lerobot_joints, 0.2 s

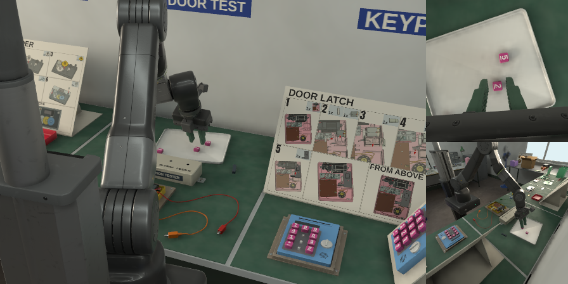R joints -14 55 75 -15 31 33, 718 64 825, 36 -5 -93, -14 -99 0, 28. Torso joints 425. Base. Camera -589 -344 1562, 85 23 -48, 27 -96 1
{"j1.pos": -13.6, "j2.pos": 55.1, "j3.pos": 75.1, "j4.pos": -15.0, "j5.pos": 30.8, "j6.pos": 33.0, "grip.pos": 25, "t1.pos": 425.1, "forward.pos": 0.0, "left.pos": 0.0, "turn_left.pos": 0.0}

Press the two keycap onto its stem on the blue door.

{"j1.pos": -13.4, "j2.pos": 55.7, "j3.pos": 75.1, "j4.pos": -14.5, "j5.pos": 30.0, "j6.pos": 31.6, "grip.pos": 25, "t1.pos": 425.1, "forward.pos": 0.0, "left.pos": 0.0, "turn_left.pos": 0.0}
